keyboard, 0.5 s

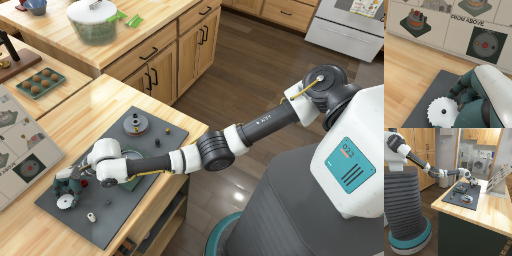R -349 771 324, -20 82 -53, -93 1 37, 25, tips 15 18 124, 15 74 125, 6 44 70, -10 40 62, -21 39 56. Camera 798, 4 77 63, 100 -6 0

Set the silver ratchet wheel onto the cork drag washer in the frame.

> r6 x15 middle 0 0 -5 ring 0 1 -2 little -1 1 -3
